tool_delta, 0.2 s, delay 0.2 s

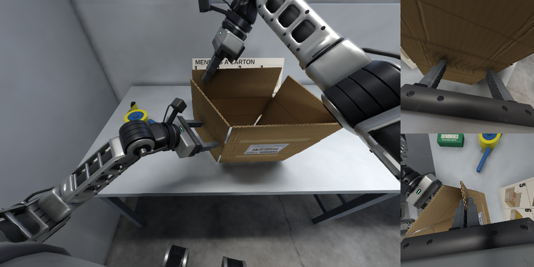R 18 181 407, -49 87 -5, -2 4 100, 3. L 19 319 308, 72 47 51, 51 14 -85, 80. Base. Head 10 46. Camera 490, 0 72 70, 100 0 0

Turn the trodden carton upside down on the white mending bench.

R519502511500501502497 L499487500505500497500 B500500500
